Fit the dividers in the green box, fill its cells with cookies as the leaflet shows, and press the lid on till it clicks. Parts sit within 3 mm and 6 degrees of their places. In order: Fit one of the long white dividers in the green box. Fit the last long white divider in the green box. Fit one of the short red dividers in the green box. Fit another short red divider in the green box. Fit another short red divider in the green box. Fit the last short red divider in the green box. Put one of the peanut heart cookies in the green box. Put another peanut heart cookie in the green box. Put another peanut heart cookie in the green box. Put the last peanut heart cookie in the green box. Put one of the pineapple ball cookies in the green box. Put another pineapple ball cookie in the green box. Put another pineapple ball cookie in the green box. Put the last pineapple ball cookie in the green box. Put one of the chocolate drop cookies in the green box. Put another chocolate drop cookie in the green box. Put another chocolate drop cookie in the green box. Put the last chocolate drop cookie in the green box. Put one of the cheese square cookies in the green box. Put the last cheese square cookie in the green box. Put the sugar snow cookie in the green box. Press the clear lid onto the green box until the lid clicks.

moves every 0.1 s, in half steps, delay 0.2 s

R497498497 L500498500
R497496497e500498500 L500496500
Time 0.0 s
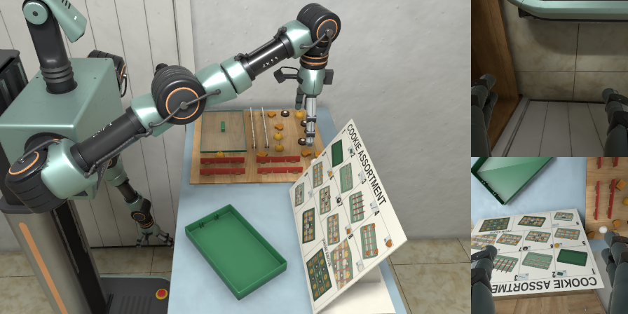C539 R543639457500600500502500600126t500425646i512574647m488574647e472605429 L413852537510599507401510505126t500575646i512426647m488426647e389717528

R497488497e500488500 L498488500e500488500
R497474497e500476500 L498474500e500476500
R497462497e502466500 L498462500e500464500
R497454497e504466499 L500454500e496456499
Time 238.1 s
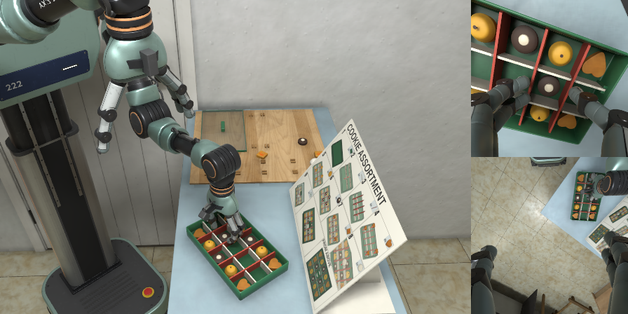C539 R467591383500600500574500567126t500425646i512574647m488574647e399561415 L492712435500600500422500563048t500533646i512468647m488467647e440662495

Lm500501500
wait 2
L500480506t500499500i500502500m500501500
L507464516t500495499i500504499m500504499
L521462539t500498500i500501500m500501500
L536476565t500495499i500504499m500504499
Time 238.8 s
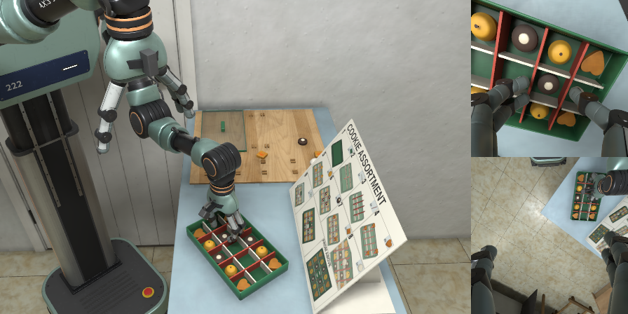C539 R467591383500600500574500567126t500425646i512574647m488574647e399561415 L493708437500600500422500563044t500531645i512470646m488469646e440662496

L549486586t500499500i500501500m500501500
L556492596t500496500i500504500m500503500
L556496598t500501501i500500501m500500501
L556498596
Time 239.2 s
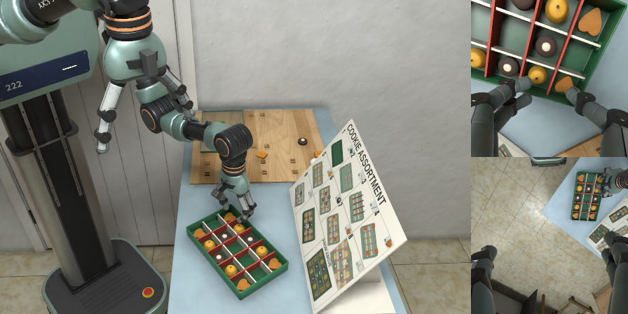C539 R467591383500600500574500567126t500425646i512574647m488574647e399561415 L502706452500600500422500563040t500529645i512471646m488471646e449664509

L556498598i500499500
L556498596t500501500
L556498596
L556498596
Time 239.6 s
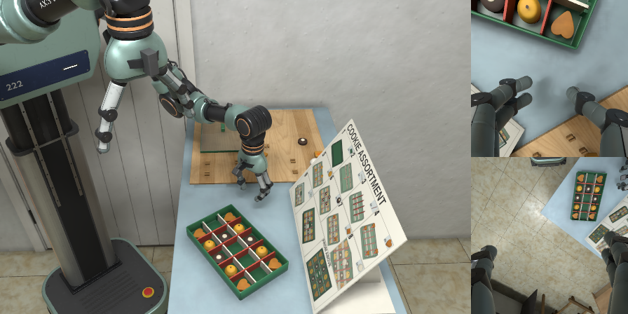C539 R467591383500600500574500567126t500425646i512574647m488574647e399561415 L514706472500600500422500563041t500530646i512471647m488471647e459661528

L554498594
L556498598
L556496596
L556496596
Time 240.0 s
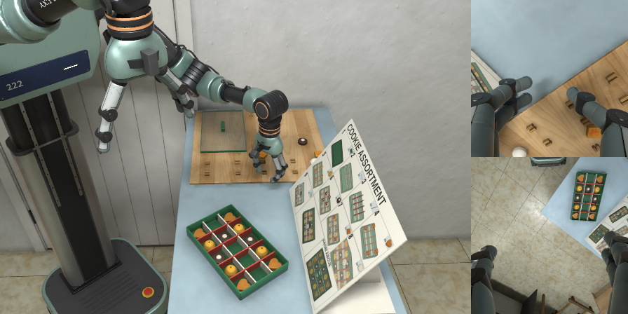C539 R467591383500600500574500567126t500425646i512574647m488574647e399561415 L527706491500600500422500563042t500530646i512471647m488471647e468653545

L556496596
L556498598
L554498594
L554498594
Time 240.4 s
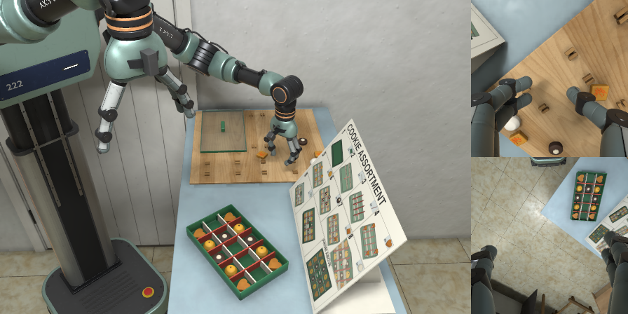C539 R467591383500600500574500567126t500425646i512574647m488574647e399561415 L541706514499600500422500563042t500530646i512471647m488471647e474642557

L554498594
L554498596
L551502592
L549508588
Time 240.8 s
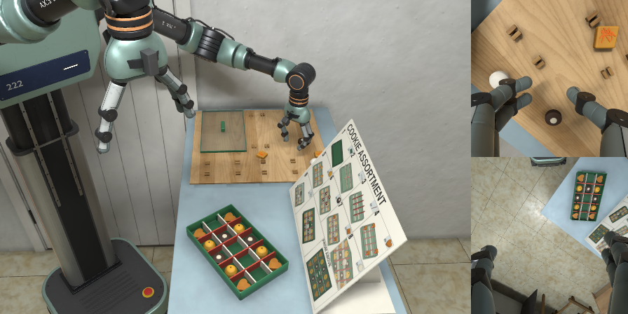C539 R467591383500600500574500567126t500425646i512574647m488574647e399561415 L553706533499600500422500563042t500530646i512471647m488471647e478635560

L536516565
L521522539
L507516518
L498504504
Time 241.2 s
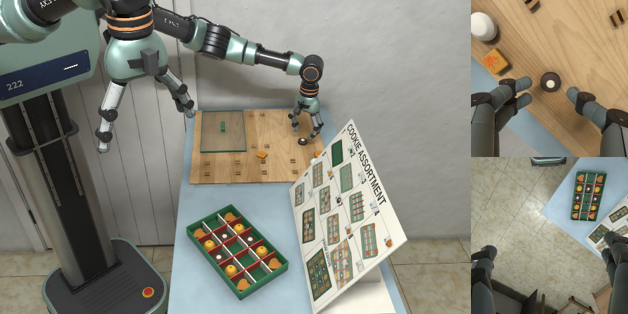C539 R467591383500600500574500567126t500425646i512574647m488574647e399561415 L560710545499600499422500563042t500530646i512471647m488471647e483633554

hold
hold
hold
hold
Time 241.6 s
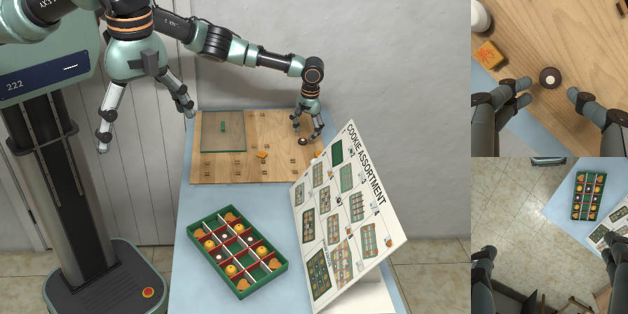C539 R467591383500600500574500567126t500425646i512574647m488574647e399561415 L560710545500600500422500563042t500530646i512471647m488471647e483633554

hold
L494496498
hold
hold
hold
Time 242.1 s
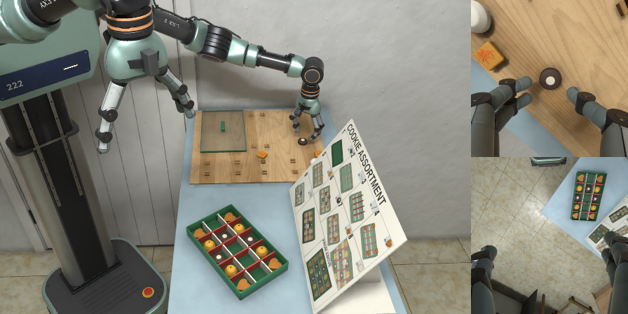C539 R467591383500600500574500567126t500425646i512574647m488574647e399561415 L560711545500600500422500563042t500530646i512471647m488471647e483633554

L496504500
L496514502
L496524502
L496524502
L496518498
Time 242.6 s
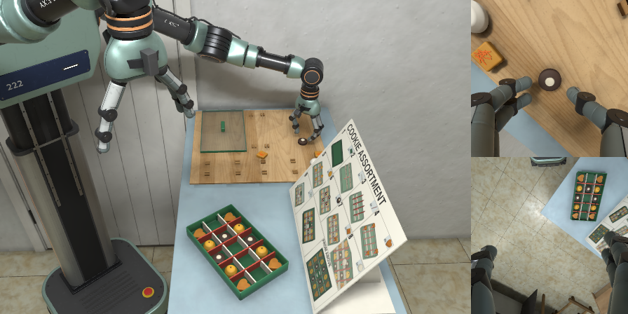C539 R467591383500600500574500567126t500425646i512574647m488574647e399561415 L560713545499600500422500563042t500530646i512471647m488471647e483634552

L496512498
L496504500
hold
hold
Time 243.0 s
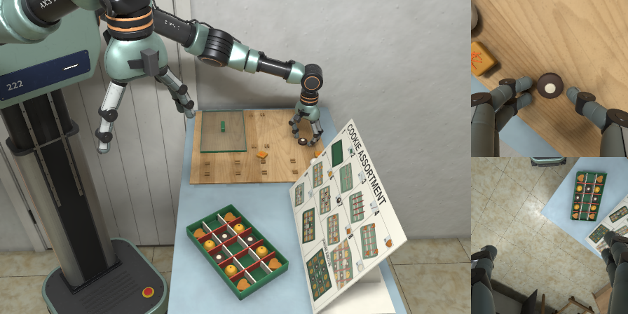C539 R467591383500600500574500567126t500425646i512574647m488574647e399561415 L560717545499600500422500563042t500530646i512471647m488471647e484634549

Lt500495500i500504500m500505500
Li500505500m500506500
Lt500495500i500505500
Lt500496500i500505500m500505500
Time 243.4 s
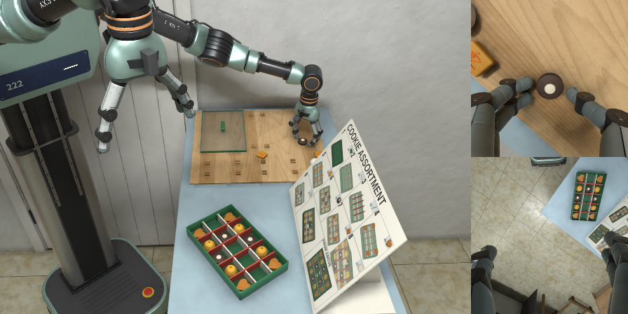C539 R467591383500600500574500567126t500425646i512574647m488574647e399561415 L560717545500600500422500563036t500527646i512474647m488474647e484634549

Lt500496499i500502499m500503499
Lt500495499i500503499m500505499
Lt500495499i500503499
hold
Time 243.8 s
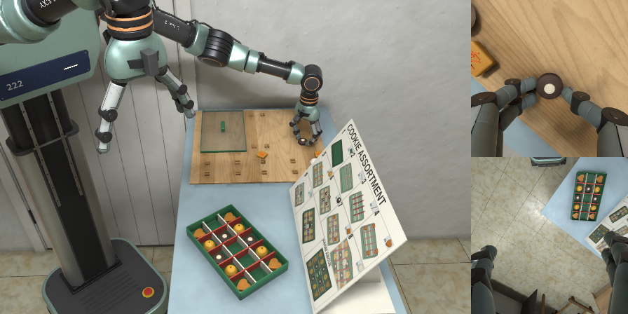C539 R467591383500600500574500567126t500425646i512574647m488574647e399561415 L560717546500600500422500563028t500522645i512477646m488478646e484634549

Li500504499
Li500505499m500502499
Li500504500m500501500
L496494500t500499500i500503500
L496476500
L494456496m500499500
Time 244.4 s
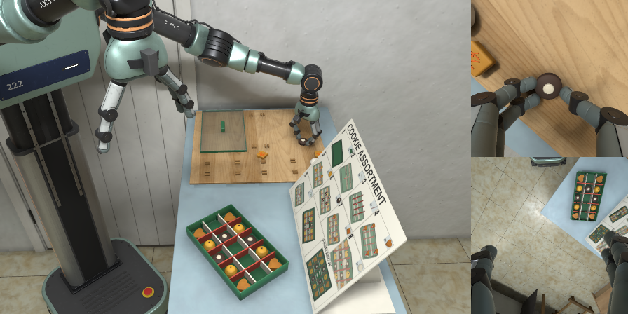C539 R467591383500600500574500567126t500425646i512574647m488574647e399561415 L560717545500600500422500563025t500521645i512477647m488481646e484634549

L485446481i500502499
L472450459t500499499m500498500
L459462431
L451476410i500502500
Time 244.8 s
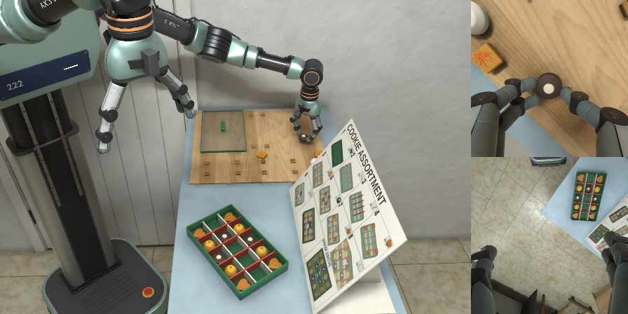C539 R467591383500600500574500567126t500425646i512574647m488574647e399561415 L559710543500600500422500563026t500522646i512477647m488481646e481634557

L446488400t500498500i500504500m500501500
L446494398t500496499i500505499m500502499
L444496398
L446496400i500504499m500501500
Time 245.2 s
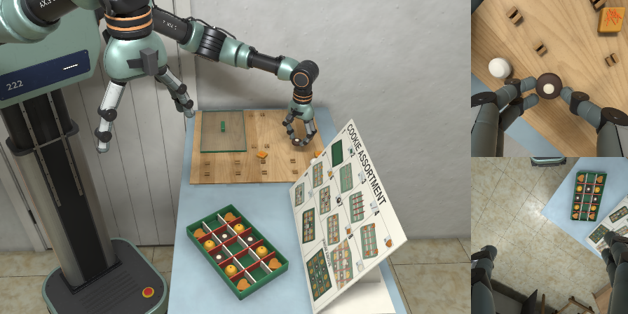C539 R467591383500600500574500567126t500425646i512574647m488574647e399561415 L549706525500600500422500563026t500522645i512477647m488480646e477638558

L448498400t500498500i500503499
L448498398
L448498396
L452496398t500499499i500502499m500499500
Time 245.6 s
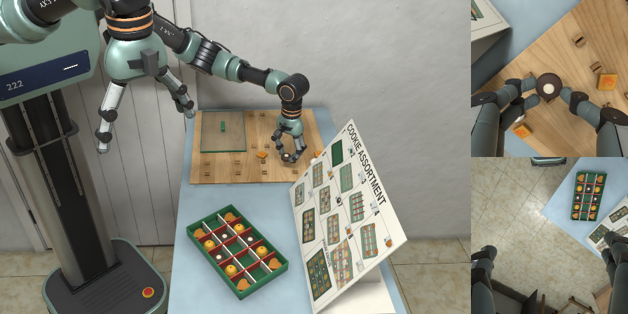C539 R467591383500600500574500567126t500425646i512574647m488574647e399561415 L539706504500600500422500563025t500522645i512477647m488481646e473647548

L454496398
L456496396t500499500
L458498395t500498500i500503499
L458498391t500496499i500504499m500501500
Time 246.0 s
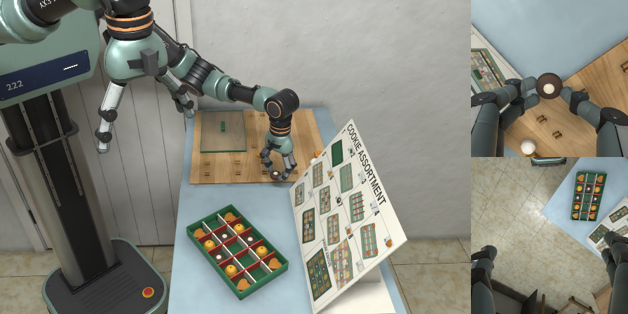C539 R467591383500600500574500567126t500425646i512574647m488574647e399561415 L529705482500600500422500563026t500522645i512477646m488480646e468655532

L460498391
L464496395t500497499
L464496393i500503499
L464498391t500499500i500503500
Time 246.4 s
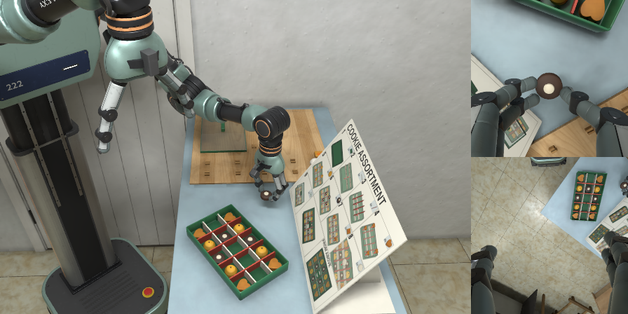C539 R467591383500600500574500567126t500425646i512574647m488574647e399561415 L521706460499600500422500563025t500521645i512477646m488481646e462657511

L464498391m500499500
L464498389i500503500
L466498395t500499500
L468502399i500502499
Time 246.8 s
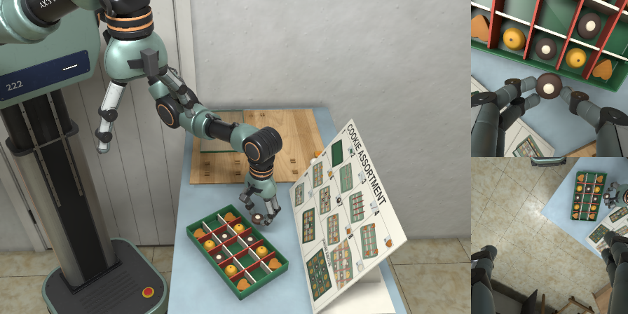C539 R467591383500600500574500567126t500425646i512574647m488574647e399561415 L513706435499600500422499563026t500522646i512477647m488481646e458653492

L473508421t500499500
L482512449m500499501
L489508476i500501500
hold
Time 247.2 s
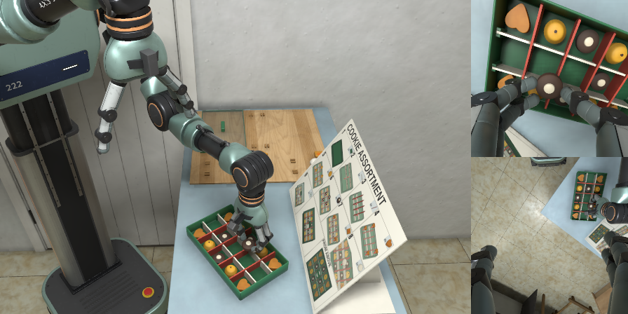C539 R467591383500600500574500567126t500425646i512574647m488574647e399561415 L508707419499600501422499563026t500522646i512478647m488480646e457644479

hold
hold
L498498502
hold
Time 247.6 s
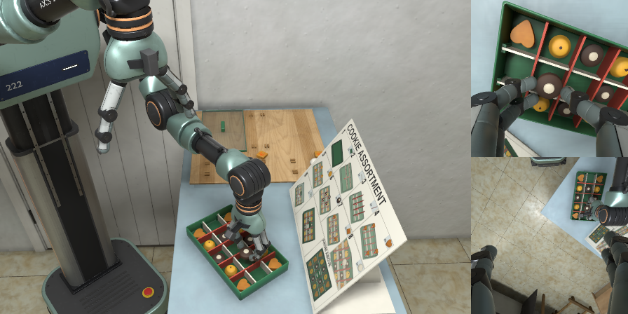C539 R467591383500600500574500567126t500425646i512574647m488574647e399561415 L508708417500600500422500563027t500522646i512477647m488479647e457643478

L498502500
L498512502
L498518502
L498516502
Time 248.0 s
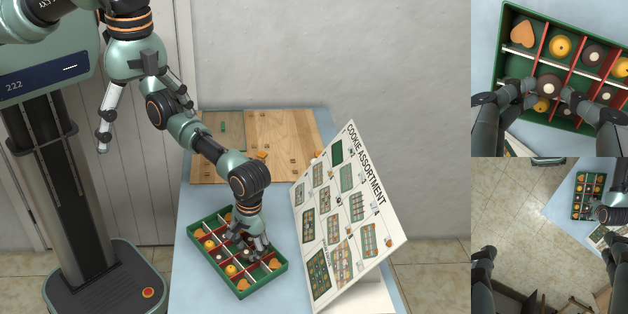C539 R467591383500600500574500567126t500425646i512574647m488574647e399561415 L508710417500600500422500563027t500522646i512477647m488479647e457643478

L496508502t500499500i500501500
Lt500501500i500501500
L496498502t500502500i500498500m500498500
Lt500503500i500497500m500497500
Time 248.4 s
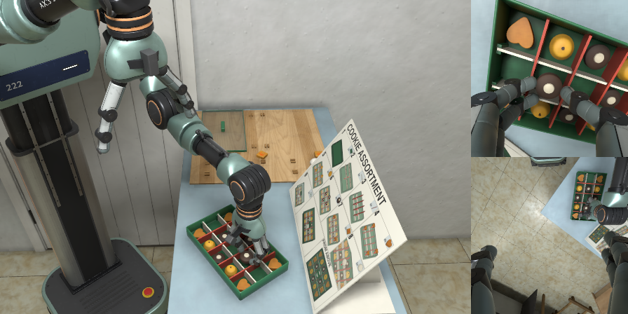C539 R467591383500600500574500567126t500425646i512574647m488574647e399561415 L508712417500600500422500563027t500522646i512477647m488479647e457642478

Lt500504500i500495500m500495500
Lt500509500i500491500m500491500
Lt500509500i500491500m500491500
Li500494500
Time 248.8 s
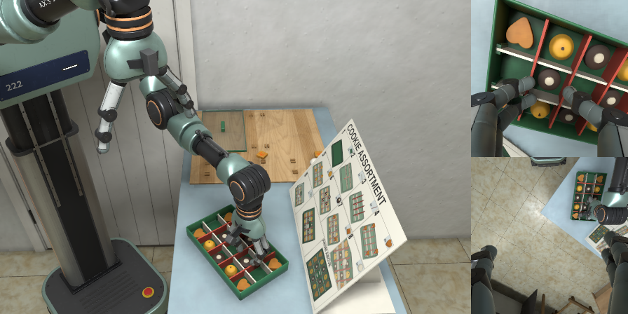C539 R467591383500600500574500567126t500425646i512574647m488574647e399561415 L508712417500600500422500563041t500529646i512470647m488473647e457642478

Li500499500
hold
hold
hold
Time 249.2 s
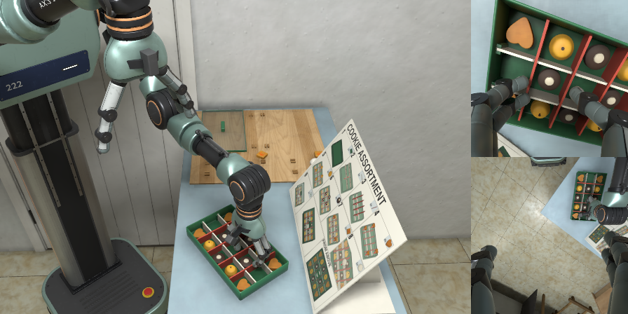C539 R467591383500600500574500567126t500425646i512574647m488574647e399561415 L508712417500600500422500563049t500534646i512468647m488468647e457642478

hold
hold
L498496504
hold
L498498504
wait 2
L498478508500498500500t500495500i500505500m500505500
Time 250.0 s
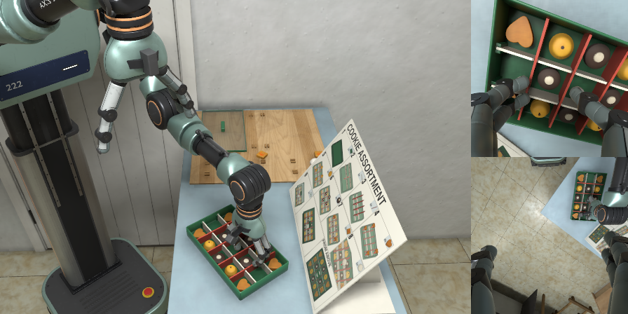C539 R467591383500600500574500567126t500425646i512574647m488574647e399561415 L508712417500600500422500563049t500534646i512468647m488468647e457643478

L499462518500494500500t500496499i500503499m500503499
L504462542500486498500t500494499i500504499m500504499
L505476570500476500500t500495499i500504499m500504499
L509486592500468500500t500499500i500501500m500501500
